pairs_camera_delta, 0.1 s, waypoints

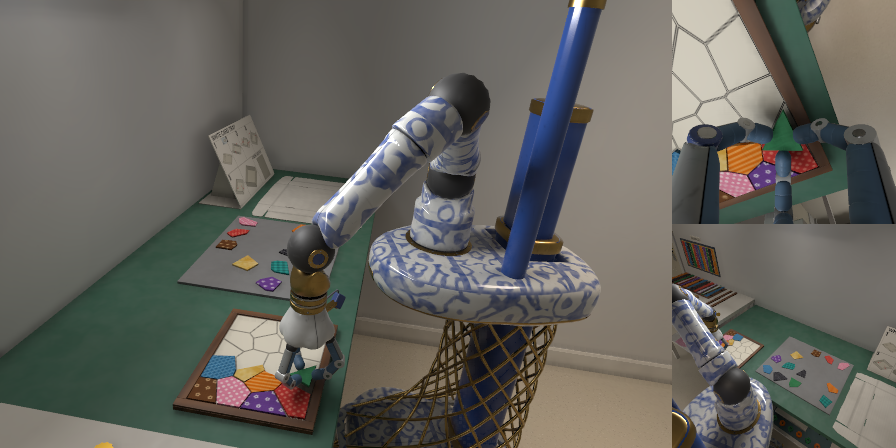R -55 269 797, -7 92 39, 42 38 -82, 25, tips 0 -22 132, 17 9 132, -17 9 132. Base. Camera 594, 9 -91 -40

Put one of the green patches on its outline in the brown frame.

position x=+1 y=+1 z=+1 rotation rx=+0.1 ry=+0.3 rz=-0.2 grip=-14 thumb thumb_x=+0 thumb_y=+3 thumb_z=-1 index index_x=-4 index_y=-2 index_z=-2 middle middle_x=+3 middle_y=-2 middle_z=-2 | base forward=+1 left=+0 turn_left=+0.0
